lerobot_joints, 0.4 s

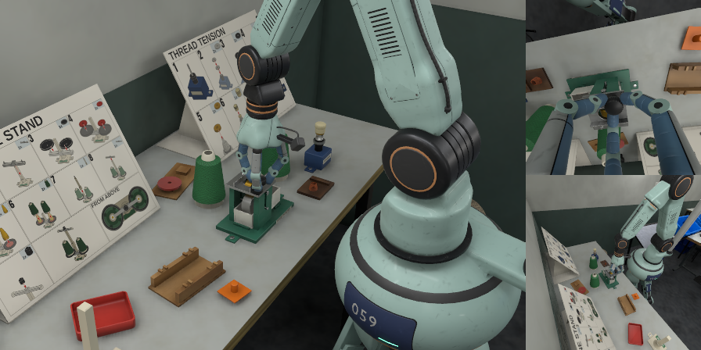R joints 86 17 135 16 29 -74, 5 -343 129, 0 0 -100, 90 -44 0, 22, tips 0 -18 147, 18 9 146, -16 8 146. Torso joints 277. Base. Camera 806 410 808, -63 -58 -52, -69 72 3
{"j1.pos": 86.0, "j2.pos": 16.7, "j3.pos": 134.9, "j4.pos": 16.1, "j5.pos": 28.6, "j6.pos": -74.2, "grip.pos": 15, "thumb_x.pos": 0.0, "thumb_y.pos": -18.3, "thumb_z.pos": 146.6, "index_x.pos": 17.8, "index_y.pos": 9.3, "index_z.pos": 146.4, "middle_x.pos": -16.0, "middle_y.pos": 8.4, "middle_z.pos": 146.1, "t1.pos": 276.6, "forward.pos": 0.0, "left.pos": 0.0, "turn_left.pos": 0.0}

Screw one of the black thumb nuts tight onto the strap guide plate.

{"j1.pos": 86.0, "j2.pos": 16.5, "j3.pos": 134.8, "j4.pos": 16.3, "j5.pos": 28.7, "j6.pos": -19.8, "grip.pos": 5, "thumb_x.pos": 0.0, "thumb_y.pos": -9.7, "thumb_z.pos": 142.7, "index_x.pos": 5.9, "index_y.pos": 4.6, "index_z.pos": 140.8, "middle_x.pos": -6.0, "middle_y.pos": 3.4, "middle_z.pos": 141.3, "t1.pos": 276.7, "forward.pos": 0.1, "left.pos": 0.0, "turn_left.pos": 0.0}
